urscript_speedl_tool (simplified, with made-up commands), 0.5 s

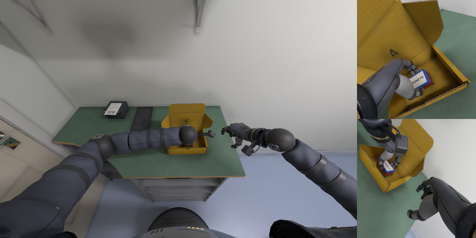R 240 491 321, -8 98 16, -45 -18 88, 40, tips 15 9 124, 15 84 125, 7 43 74, -10 40 66, -21 39 60. L 45 565 366, 0 100 -1, 4 -1 -100, 41, tips 15 -20 124, 24 -77 125, 6 -77 125, -10 -43 56, -22 -41 51. Base. Head -2 47. Camera 1462, 0 73 68, 100 0 0

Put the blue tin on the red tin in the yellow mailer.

right: speedl(in_tool([0.000, 0.000, 0.000, 0.00, 0.00, 0.00]), a=5)
right: rq_move(150)
right: set_thumb([0.000, 0.000, 0.000])
right: set_index([0.000, 0.000, 0.000])
right: set_middle([0.000, 0.000, 0.000])
right: set_ring([0.000, 0.000, 0.000])
right: set_little([0.000, 0.000, 0.000])
left: speedl(in_tool([0.001, 0.001, 0.003, 0.00, 0.00, 0.00]), a=5)
left: rq_move(113)
left: set_thumb([0.000, 0.037, 0.005])
left: set_index([0.000, -0.021, 0.001])
left: set_middle([0.000, -0.023, 0.003])
left: set_ring([0.000, 0.002, 0.004])
left: set_little([0.000, 0.001, 0.002])
set_base([0.000, 0.000, 0.000])
set_head([0.00, 0.00])
